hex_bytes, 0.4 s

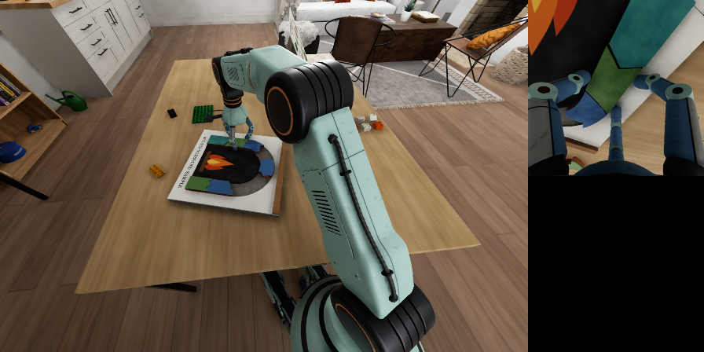R -104 486 529, 0 100 -5, 16 5 99, 63, tips 0 -47 147, 30 18 146, -31 18 146. Base. Head -26 54. Camera 522, 0 81 58, 100 0 0

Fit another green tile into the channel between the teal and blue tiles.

7FF7FE7EC8008008006538007FE7F98A786381078384980E800800800800800
